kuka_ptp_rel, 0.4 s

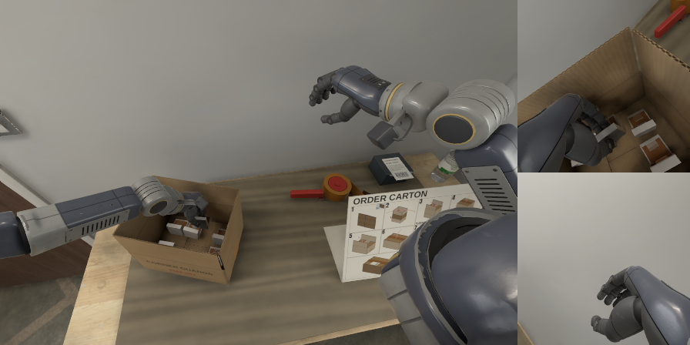R joints 96 68 -59 128 77 -56 11, 442 -288 517, 55 15 -82, 79 21 57, 25, tips 15 26 124, 21 67 126, 4 66 125, -13 67 121, -27 69 109. L joints 24 79 -116 81 70 -39 42, 494 29 153, -24 0 -97, -84 50 21, 9, tips 15 -34 124, 21 -58 125, 4 -58 125, -13 -55 121, -28 -54 109. Torso joints 741. Base. Head -20 50. Camera 106 -28 798, 60 -22 -77, -34 -94 0

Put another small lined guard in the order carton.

R: PTP_REL {A1 0.11, A2 -0.28, A3 -0.29, A4 0.10, A5 -0.23, A6 0.10, A7 -0.14}
R: GRIP(25.3)
L: PTP_REL {A1 -3.44, A2 -7.12, A3 -3.13, A4 -9.08, A5 -2.77, A6 5.78, A7 -0.99}
L: GRIP(0.0)
SET_torso({t1 1.5})
